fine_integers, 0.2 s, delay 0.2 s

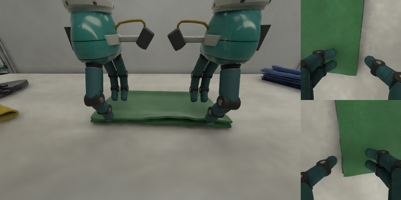R 382 -110 847, 16 -2 -99, 99 -6 16, 48, tips 0 -33 146, 12 32 147, -12 32 147. L 389 76 847, 15 -2 -99, -99 6 -15, 47, tips 0 32 145, 12 -32 146, -12 -32 147. Base. Head 0 25. Camera 188 0 947, 91 0 -42, 0 -100 0
38215,-11004,84669,21962,20725,1558,4766,0,-3256,14552,1152,3218,14653,-1152,3223,14658,38940,7616,84689,-20862,22144,-1734,4749,0,3245,14548,1152,-3217,14638,-1151,-3211,14656,0,0,0,13,4354

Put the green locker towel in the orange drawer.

38191,-10910,83186,21934,20760,1561,4778,0,-3271,14552,1152,3239,14650,-1152,3253,14655,38941,7514,83395,-20862,22145,-1738,4762,0,3260,14548,1151,-3249,14634,-1152,-3232,14653,4,2,0,13,4340
